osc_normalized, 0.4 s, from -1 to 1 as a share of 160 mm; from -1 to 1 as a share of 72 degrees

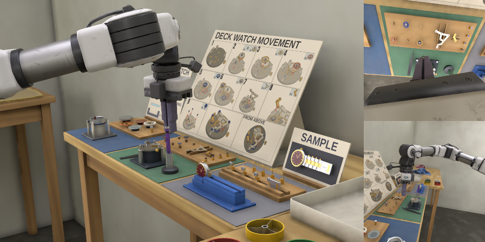R 711 217 914, 1 0 -100, 55 -83 0, 3. Base. Camera 369 -1132 1281, 26 93 -25, 96 -28 -5

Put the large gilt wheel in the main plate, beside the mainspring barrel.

[-0.298, -0.159, -0.022, -0.004, 0.002, 0.036, 1.00, 0.000, 0.000, 0.000]
